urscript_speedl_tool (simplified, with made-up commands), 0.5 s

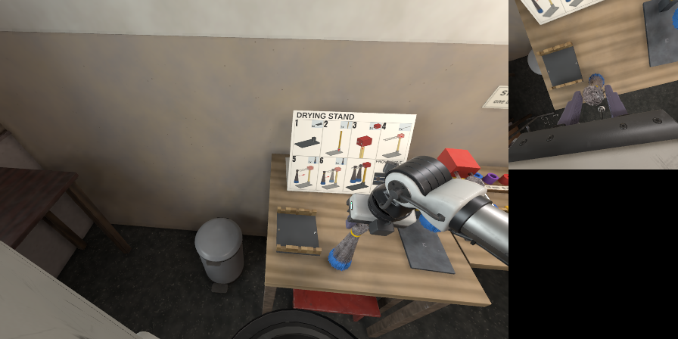R 253 474 283, 3 97 25, 99 0 -14, 42. Base. Camera 685, 0 71 70, 100 0 0

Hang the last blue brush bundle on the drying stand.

speedl(in_tool([-0.038, 0.162, -0.096, 0.00, 0.00, 0.00]), a=5)
rq_move(181)
set_base([0.000, 0.000, 0.000])
